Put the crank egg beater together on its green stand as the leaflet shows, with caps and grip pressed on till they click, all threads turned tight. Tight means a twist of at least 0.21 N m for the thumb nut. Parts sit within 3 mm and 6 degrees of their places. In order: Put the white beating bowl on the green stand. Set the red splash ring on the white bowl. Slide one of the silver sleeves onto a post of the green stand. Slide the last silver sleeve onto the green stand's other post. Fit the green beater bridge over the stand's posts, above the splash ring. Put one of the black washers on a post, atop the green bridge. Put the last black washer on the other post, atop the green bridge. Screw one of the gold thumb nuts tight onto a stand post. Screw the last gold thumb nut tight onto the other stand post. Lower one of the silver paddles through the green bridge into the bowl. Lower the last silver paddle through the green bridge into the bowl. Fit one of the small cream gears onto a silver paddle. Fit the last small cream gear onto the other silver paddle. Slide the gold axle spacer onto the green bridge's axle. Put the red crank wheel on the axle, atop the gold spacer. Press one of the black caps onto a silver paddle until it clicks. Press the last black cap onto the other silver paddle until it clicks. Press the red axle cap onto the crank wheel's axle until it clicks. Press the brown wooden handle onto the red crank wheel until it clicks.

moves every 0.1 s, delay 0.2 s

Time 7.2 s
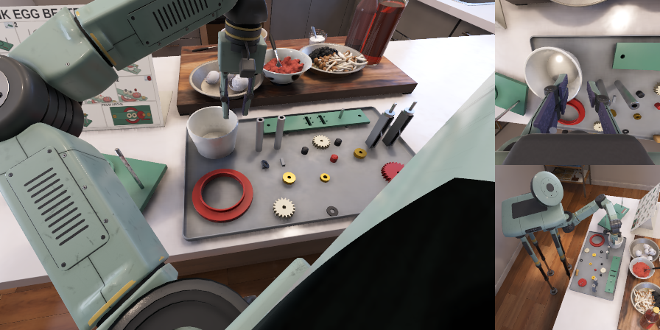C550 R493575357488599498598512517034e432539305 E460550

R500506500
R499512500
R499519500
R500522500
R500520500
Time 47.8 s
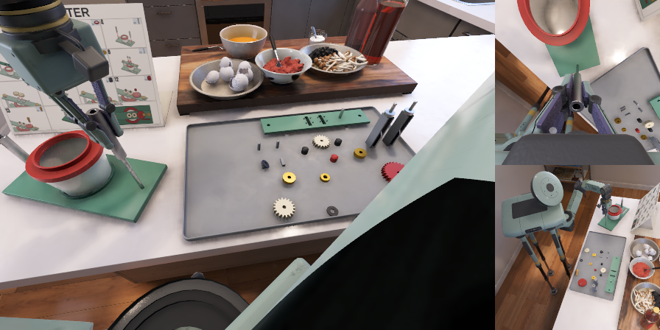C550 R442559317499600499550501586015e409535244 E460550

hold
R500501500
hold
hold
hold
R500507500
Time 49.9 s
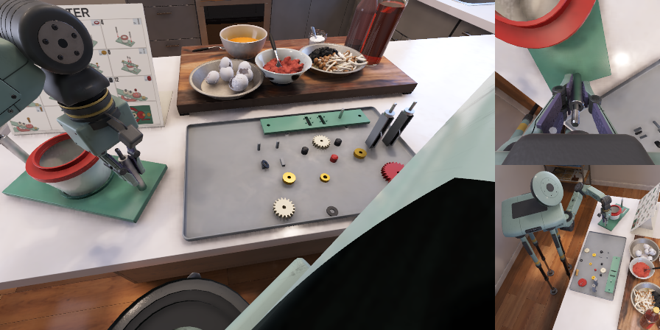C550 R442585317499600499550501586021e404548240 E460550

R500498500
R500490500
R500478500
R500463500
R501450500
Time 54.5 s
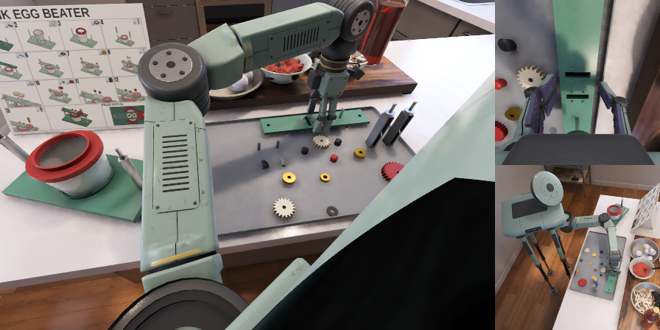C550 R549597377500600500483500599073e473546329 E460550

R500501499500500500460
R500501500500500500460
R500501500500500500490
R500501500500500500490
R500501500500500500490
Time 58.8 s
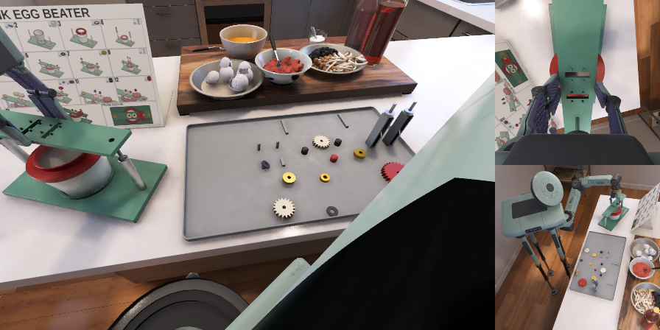C550 R408562324500600499481499402060e411532240 E460550

R500506499
R500507499
R500508500
R500508500
R500505500
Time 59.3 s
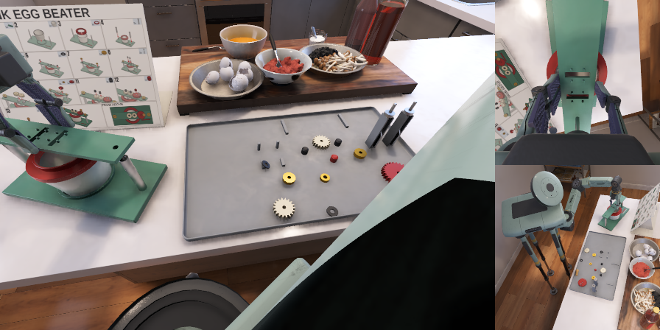C550 R408566324500600499481499402060e410534239 E460550

R499502500
hold
R500499500500502500500
R502499500
R503500500
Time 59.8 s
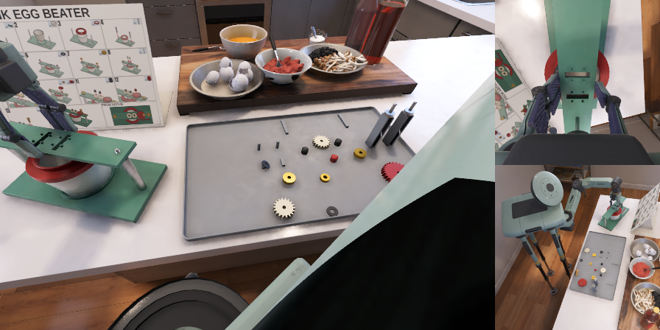C550 R408568324501600499480499402060e410534239 E460550

R502500500500499500500
R501500500500498500500
R499500500
hold
R499501500500501500500
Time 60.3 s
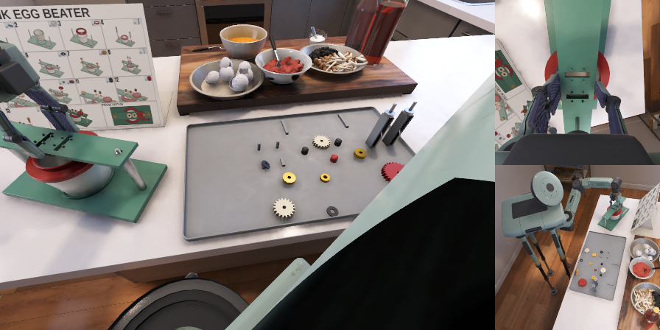C550 R408568324500600499481499402060e410534239 E460550

R500501500500502500500
hold
R501500500500500500500
R500501500
R500503500
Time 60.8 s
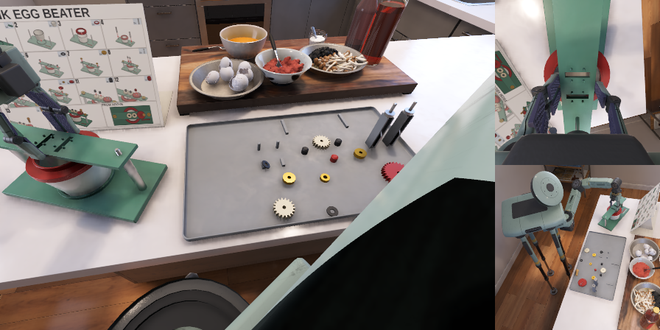C550 R408569324501600499480499402060e410535239 E460550

hold
hold
R500499500500500500500
hold
R500500500500500500510
hold
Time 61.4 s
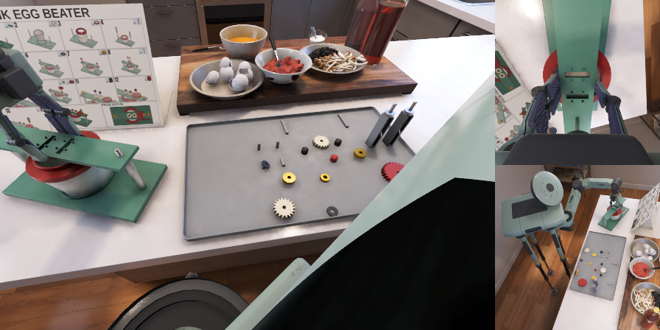C550 R408570324500600499480499402060e410535238 E460550

hold
hold
R501499500
R503490500
R509482499500502500465
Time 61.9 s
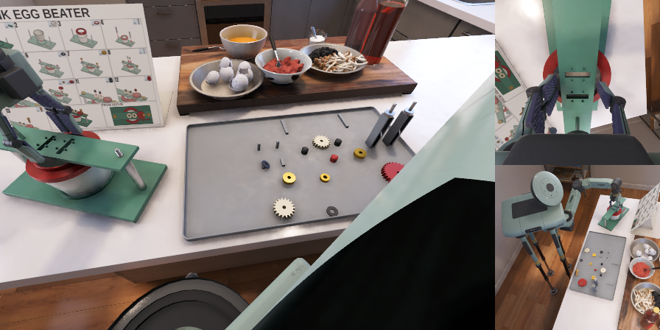C550 R408570324500600499480499402070e410535238 E460550

R528481496500506500500
R548486493500509500500
R559490492500511500500
R564493491500513500500
R565497491500513500500
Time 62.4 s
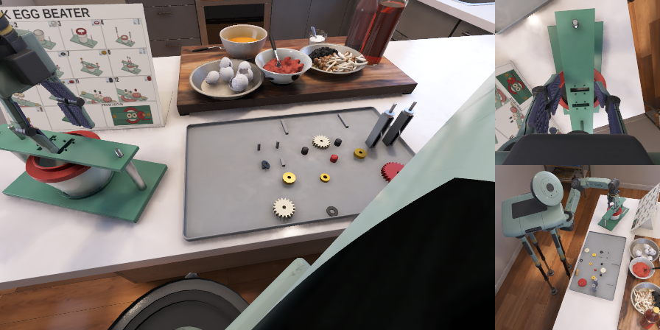C550 R426562322500600499469499405050e412530238 E460550

R565501491500513499500e498503515
R564508491500513499500e493511524
R562515492499512499500e496506526
R563518492499512499500e497507534
R564518491500513499500e499506540
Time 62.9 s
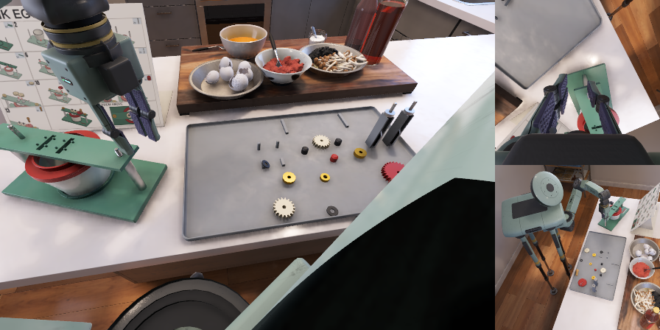C550 R459564318499600500448499415035e413529246 E460550

R563519491500513498500e501510549
R564519491500513498500e507508555
R564519492500512499500e514509562
R562518492500512499500e522509565
R563519492500512499500e529507566
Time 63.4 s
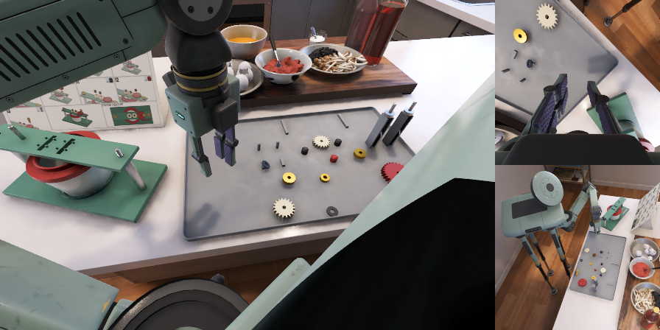C550 R492574314499600500430499429035e415533272 E460550

R564519491500513499500e538509568
R564518491500513499500e545510566
R563518491500512499500e552511561
R560517492500512499500e555510553
R557516493500511498500e556515546
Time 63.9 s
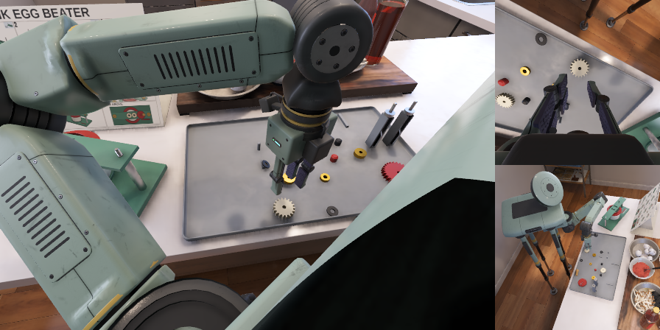C550 R525584309499600500416499446035e437536307 E460550

R545513494500509498500e545512532
R529509496500506499500
R514504498
R505502500
hold
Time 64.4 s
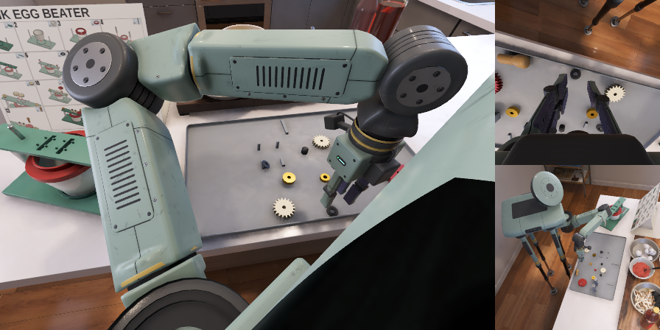C550 R545589307499600500409499458035e457539321 E460550

hold
R500509501
R499519501
R499524500
R500521500
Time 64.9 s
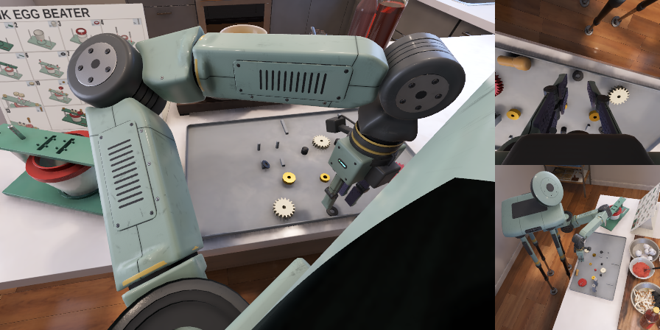C550 R545594307500600500409500458035e456541322 E460550

R500513500
R500506500
hold
hold
R500502500500500500490
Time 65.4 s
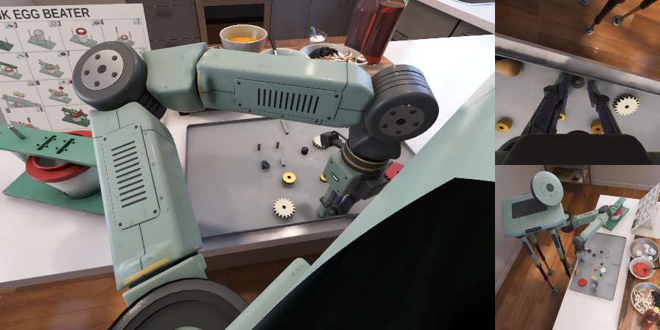C550 R545599307500600500409500458035e456543322 E460550

R500502500500500500490
R500502500500500500490
R500502501500500500486
hold
hold
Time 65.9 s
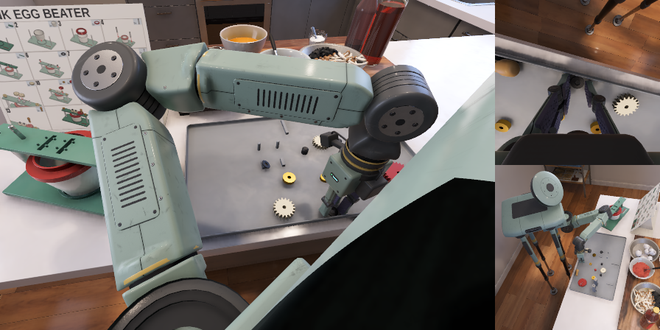C550 R545599307500600500409500458022e456543322 E460550

hold
hold
R499491500e499499499
R494481501e495497496
R478474503e479498489
R464475505500499500500e466502483
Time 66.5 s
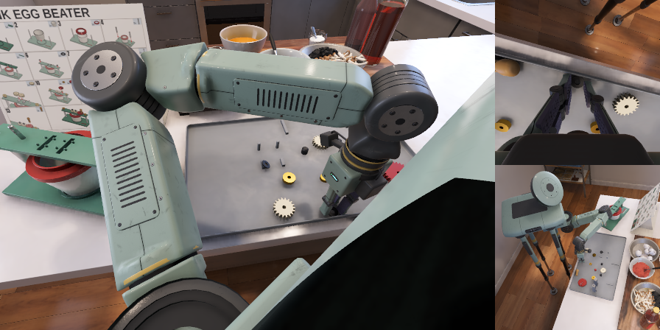C550 R544597307500600500409500458017e455542321 E460550

R473485504e475502487
R490495501
hold
R501500500500500500518
R504500500
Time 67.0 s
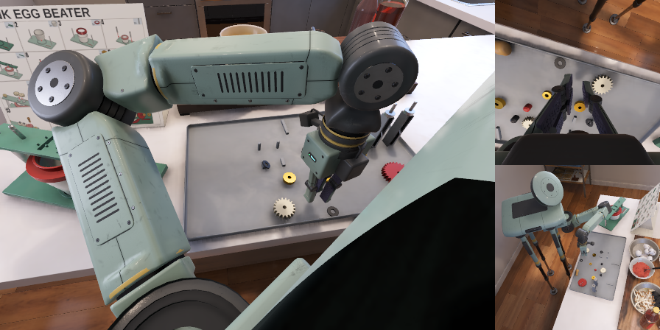C550 R534589309501600500409501458017e445543316 E460550

R510501499
R518502497
R523502497500501501500
R521502497
R516501498
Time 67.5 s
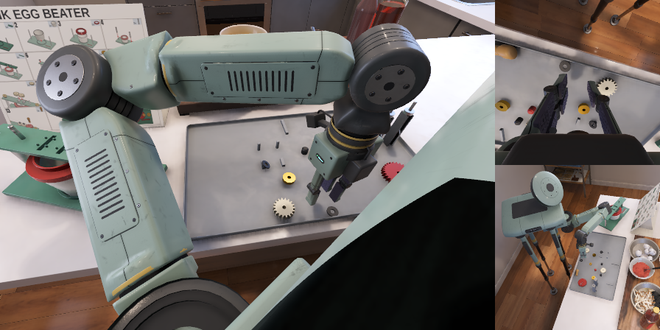C550 R539589308501600500409501458035e452540319 E460550

R508501498
hold
R500500500
hold
R500501500
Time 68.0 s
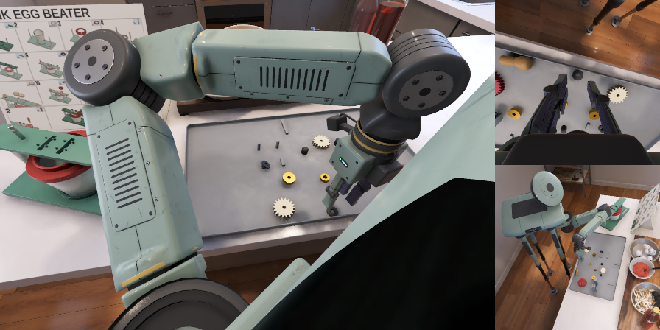C550 R545590307500600500409500458035e456539321 E460550

R500507500
R499516500
R499521500e499511505
R500521500
R500514500
R500507500
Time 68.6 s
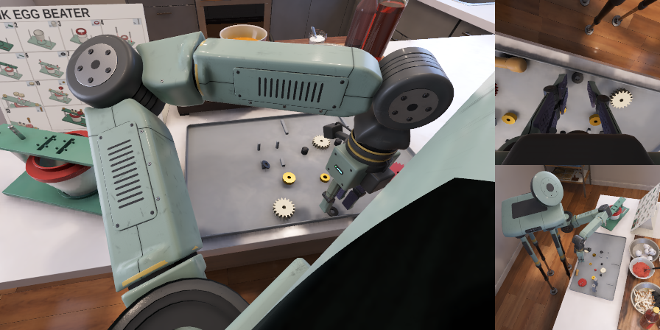C550 R545597307500600500409500458035e456543322 E460550

hold
hold
R500500500500500500484
hold
hold
hold
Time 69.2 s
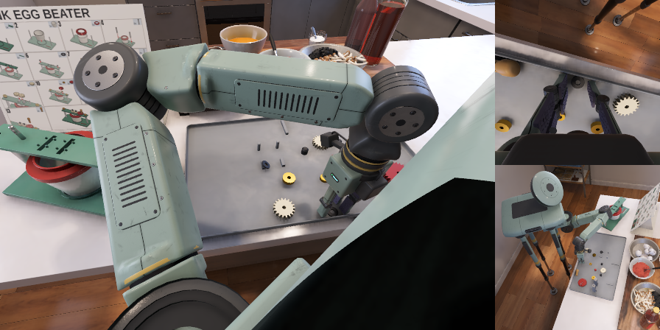C550 R545599307500600500409500458034e456543322 E460550

hold
hold
R500500501
R499500503
R498500505
R497500505
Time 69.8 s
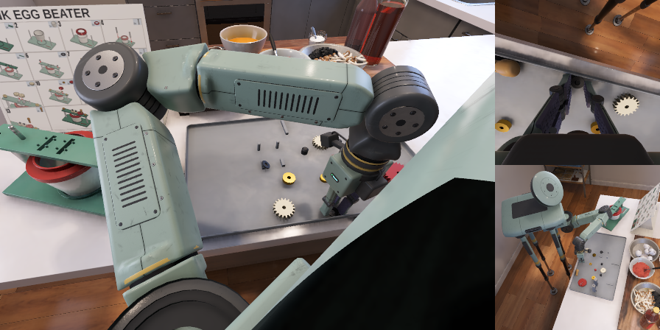C550 R545599307500600500409500458022e456543322 E460550

R498500504
R499500502
R500500501500500500511
hold
hold
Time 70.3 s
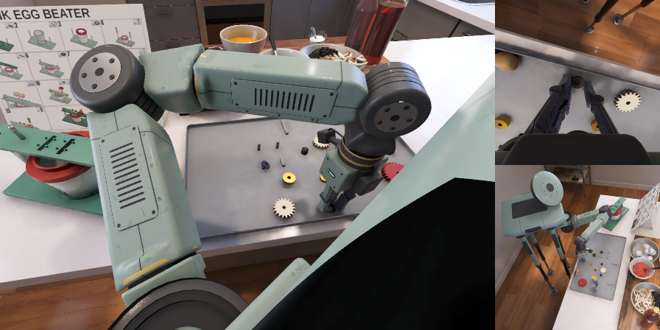C550 R544599309500600500409500458022e455544322 E460550

hold
hold
hold
R500500499
R501500496
R502499495
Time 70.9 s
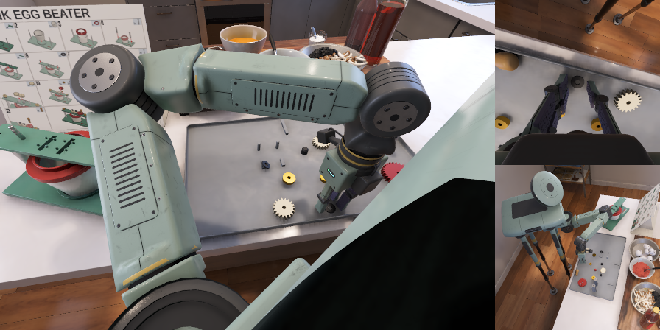C550 R544599309500600500409500458033e455544322 E460550

R502499497
hold
hold
R500502500
R501503500500500500485
hold
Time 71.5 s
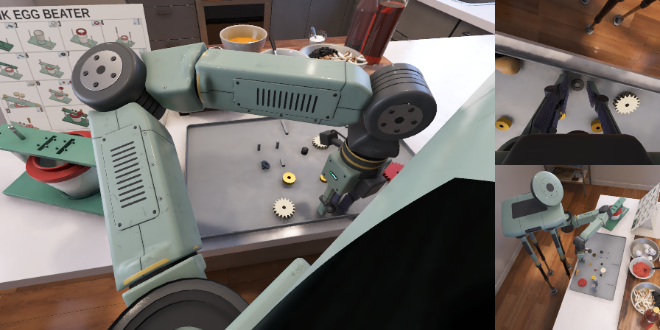C550 R545599308500600500409500458033e456543322 E460550

hold
hold
hold
hold
R500502500500500500495
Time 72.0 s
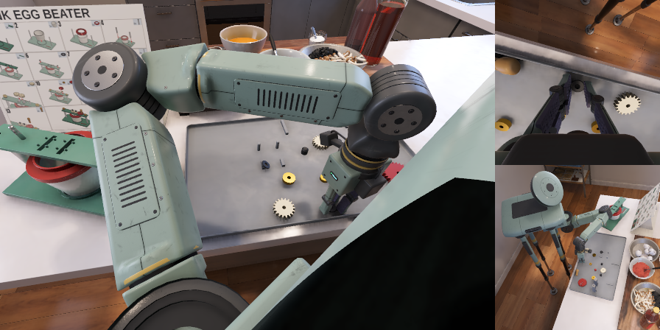C550 R545599308500600500409500458022e456543322 E460550

hold
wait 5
R498491500
R493481501
R478474503
R462473505e464503482
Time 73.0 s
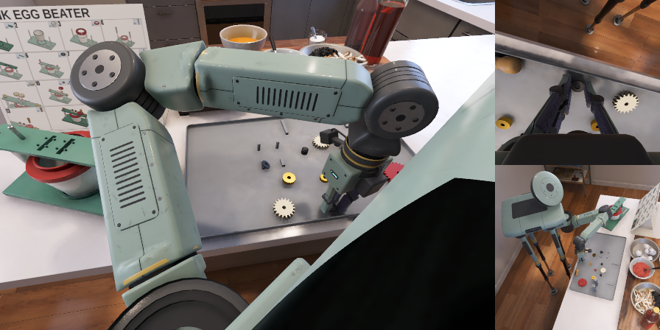C550 R544596308500600500409500458022e454542321 E460550

R451476506500499501500e455510478
R446480507
R445482507499499501500
R446482507499499501500e455502459
R445481507e457492448
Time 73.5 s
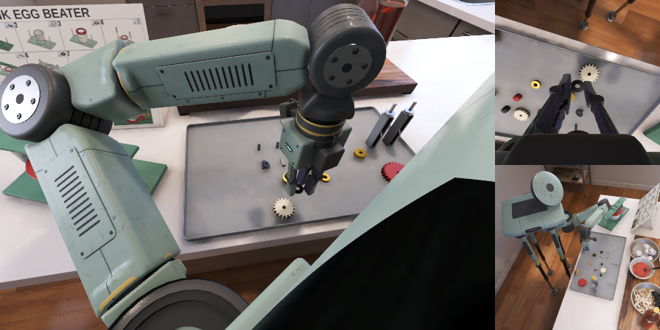C550 R519583311501600500410501457022e432547308 E460550

R445481507500499501500e462490444
R445481507e467491443
R444481507e473491443
R444481507500499501500e479491445
R444481507e485491447
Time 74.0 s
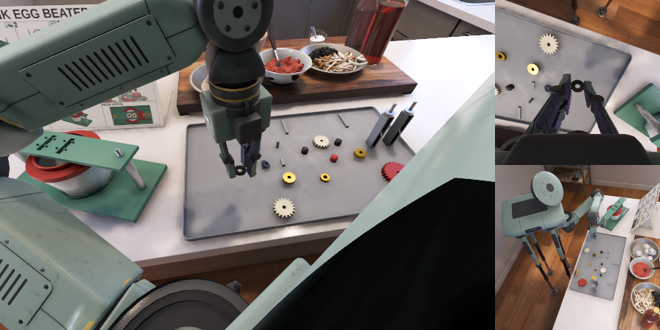C550 R491574314501600500410501456022e413543280 E460550

R445481507500499501500e491488450
R446481507e495488455
R446483508500499501500e499487459
R444485508e500492466
R443488507500499501500e502492470
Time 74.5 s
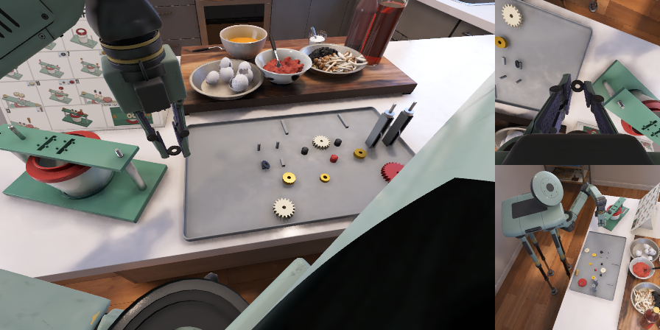C550 R462564318501600500411501455022e408538254 E460550

R444491508e500497478
R443493508500499501500e502495482
R441495508e503495485
R442496508501499501500e501499491
R441496508
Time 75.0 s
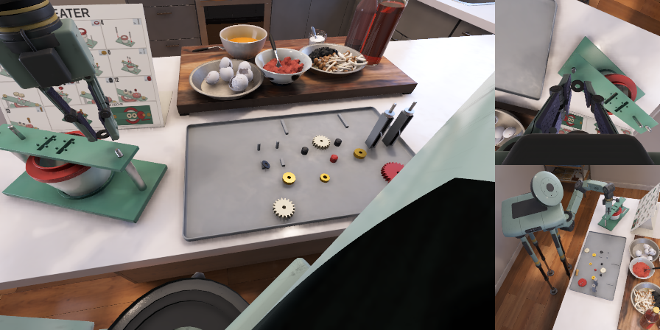C550 R432559321501600499412501453022e409536243 E460550

R442496508500499501500
R443497508
R443497509500499502500e501498510
R441499509e502496511
R443503509501499502500
